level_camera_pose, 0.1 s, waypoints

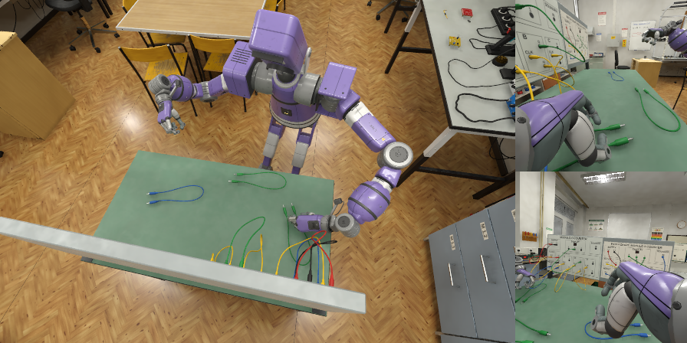R -350 787 639, 49 75 -45, -17 -42 -89, 9, tips 18 30 106, 18 65 108, 6 43 74, -10 40 66. L 124 971 336, -26 82 52, 96 14 25, 10, tips 17 -29 107, 18 -64 108, 6 -44 74, -10 -41 66. Base. Camera 1018, -4 87 49, 100 4 0
R412697410549575455483458411009t500500500i500500500m500500500r500500500 L531743334474582552596514525010t500500500i500500500m500500500r500500500 B500500500

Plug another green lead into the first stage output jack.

L529747341475582552596514525010m500500499
